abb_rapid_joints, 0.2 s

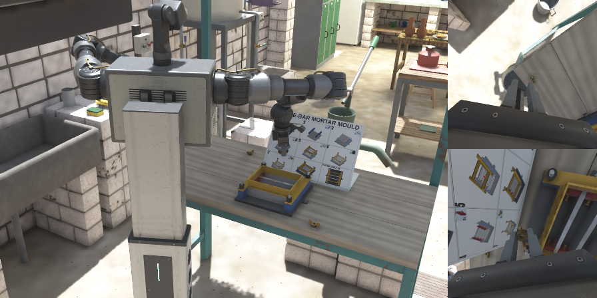R joints 85 71 -112 124 -63 -31 44, 396 -452 1008, 24 -10 -97, -97 -7 -23, 21. L joints 99 28 -115 129 -69 -6 26, 399 199 1074, 0 0 -100, 31 -95 0, 20. Torso joints 916. Base. Camera -1524 -359 1933, 90 8 -43, 10 -100 1
T_ROB_R: MoveAbsJ [84.9,71.3,-112.5,124.0,-62.8,-30.6,44.5], vmax, fine, tool0;
T_ROB_R: g_MoveTo 20.5;
T_ROB_L: MoveAbsJ [99.4,28.4,-114.8,129.1,-69.0,-6.0,25.9], vmax, fine, tool0;
T_ROB_L: g_MoveTo 19.7;
Set_torso [916.4];
Set_base [0.0,0.0,0.0];

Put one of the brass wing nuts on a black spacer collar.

T_ROB_R: MoveAbsJ [84.3,77.6,-111.7,118.3,-62.4,-21.7,37.0], vmax, fine, tool0;
T_ROB_R: g_MoveTo 0.0;
T_ROB_L: MoveAbsJ [99.4,28.4,-114.8,129.1,-69.0,-6.0,25.8], vmax, fine, tool0;
Set_base [-0.1,0.0,0.0];
